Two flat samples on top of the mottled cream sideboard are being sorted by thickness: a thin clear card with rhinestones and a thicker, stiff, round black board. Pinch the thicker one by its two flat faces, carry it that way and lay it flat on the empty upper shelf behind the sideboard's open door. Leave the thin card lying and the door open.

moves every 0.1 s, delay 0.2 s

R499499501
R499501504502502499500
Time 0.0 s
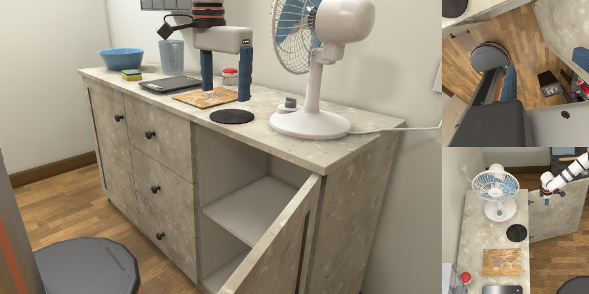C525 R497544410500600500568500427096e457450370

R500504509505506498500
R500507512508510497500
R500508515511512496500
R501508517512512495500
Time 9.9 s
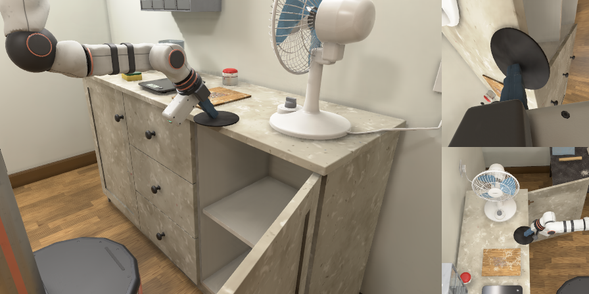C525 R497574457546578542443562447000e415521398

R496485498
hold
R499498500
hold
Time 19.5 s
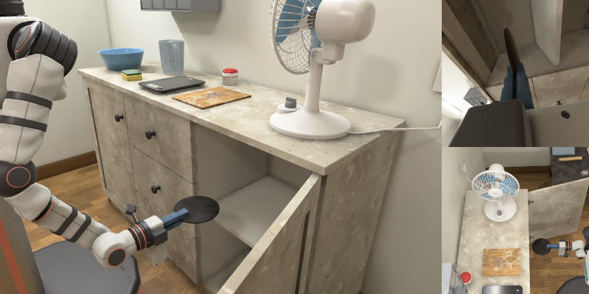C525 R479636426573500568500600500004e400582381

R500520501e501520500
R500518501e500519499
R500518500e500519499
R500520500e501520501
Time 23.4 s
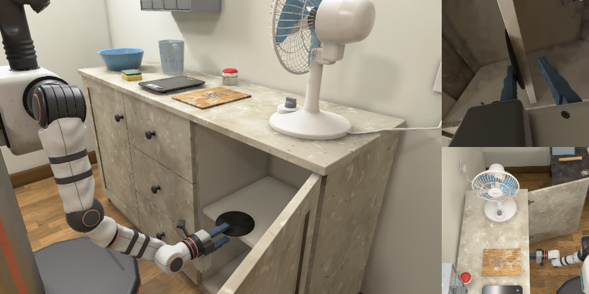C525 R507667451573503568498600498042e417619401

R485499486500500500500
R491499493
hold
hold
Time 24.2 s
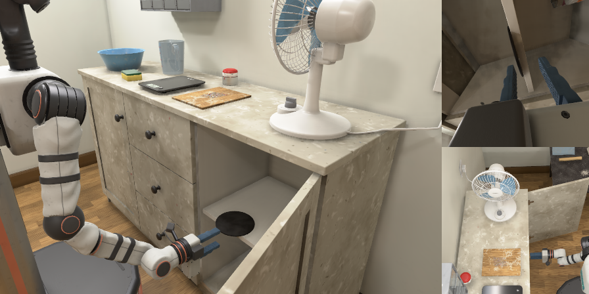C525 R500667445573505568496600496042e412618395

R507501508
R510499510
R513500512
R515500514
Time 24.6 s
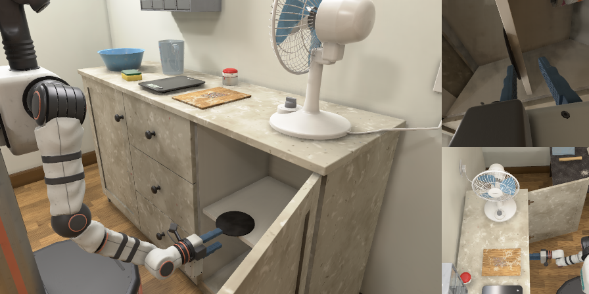C525 R503668448573505568497600497042e416619399

R516500514
R515500514
R514500513
R511499511
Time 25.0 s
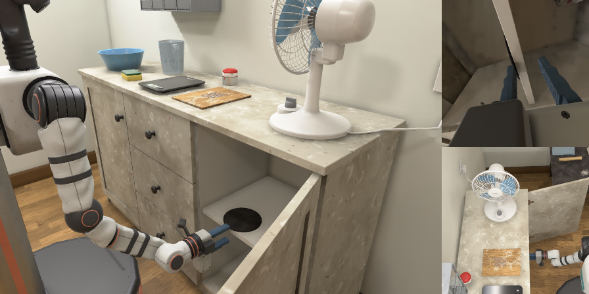C525 R509668454573505568497600497042e422620406

R508499508
R504500504
hold
hold
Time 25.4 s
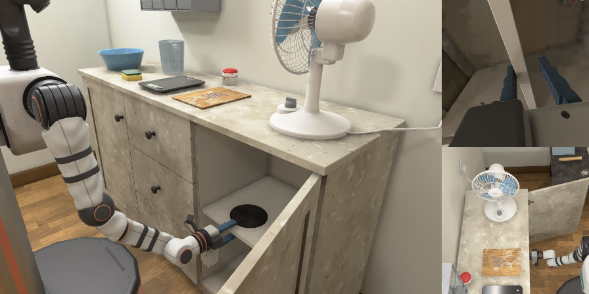C525 R514668458573505568497600497042e425620410

hold
hold
hold
R500500499
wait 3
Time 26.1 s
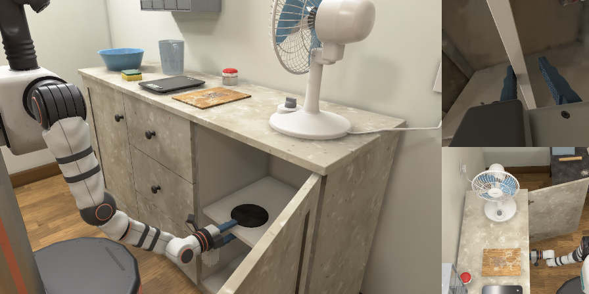C525 R514668458573505568496600496042e425620410

R495497497500500500511
R489495491500500500532
R480494482
R472492475500500500540
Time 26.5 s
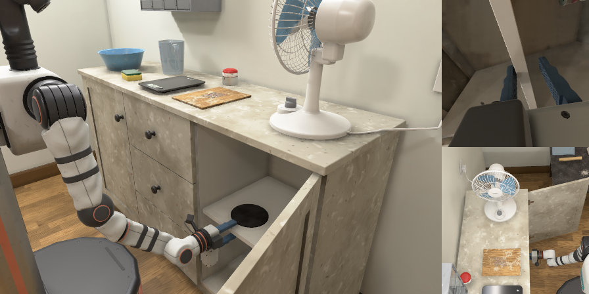C525 R512667456573505568496600496053e422620407

R467491471500500500522
R465493470
R470495474
R477496480
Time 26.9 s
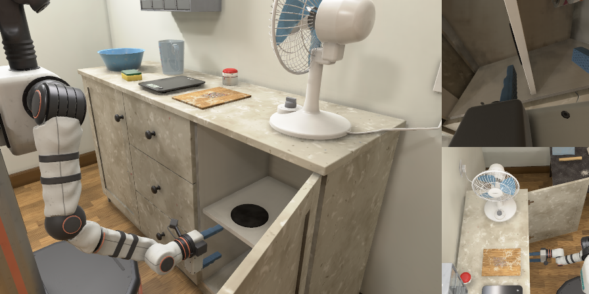C525 R498664444573507568495600496096e410616390

R488498489
hold
hold
hold
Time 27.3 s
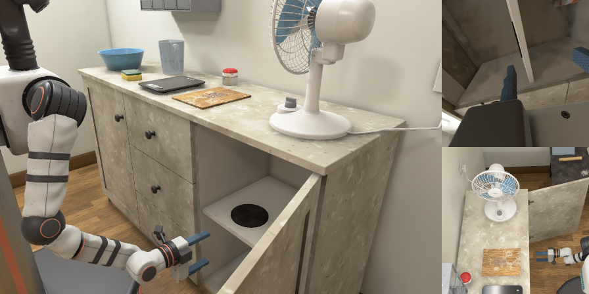C525 R492663438573506568496600496096e406613385

R499500500
hold
hold
hold
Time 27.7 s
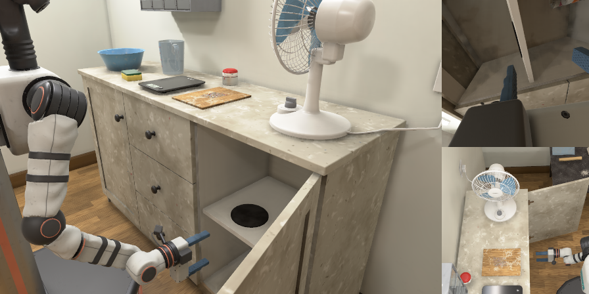C525 R492663438573506568496600496096e406613385

hold
hold
hold
hold
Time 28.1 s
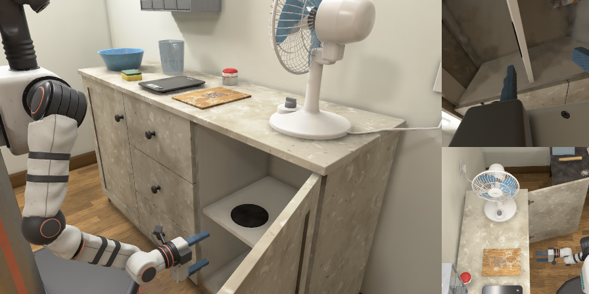C525 R492663438573506568496600496096e406613385

hold
hold
hold
hold
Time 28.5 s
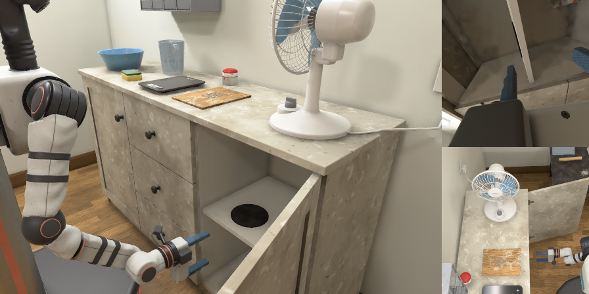C525 R492663438573506568496600496096e406613385

done
